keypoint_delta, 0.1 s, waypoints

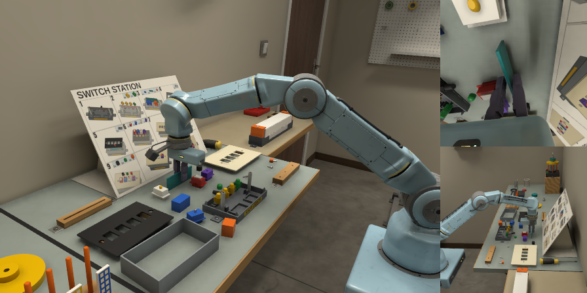R -99 408 859, 0 100 0, -85 0 52, 13. Camera 437, 2 34 94, 100 -5 0

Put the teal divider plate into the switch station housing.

R499500500503500500503500500
